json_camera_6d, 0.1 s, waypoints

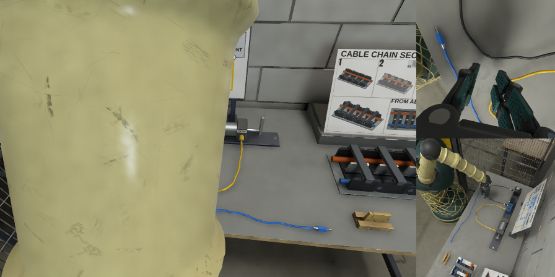R -164 101 692, 3 71 71, 60 -58 55, 32. Camera 651, -3 -71 -70
{"arm": {"position": [-0.164, 0.101, 0.692], "rotation": [-0.801, -0.406, 0.440, 0.597, -0.581, 0.553], "gripper": 0.032}}

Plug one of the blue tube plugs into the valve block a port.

{"arm": {"position": [-0.268, 0.149, 0.663], "rotation": [-0.971, -0.156, 0.180, 0.238, -0.690, 0.684], "gripper": 0.032}}
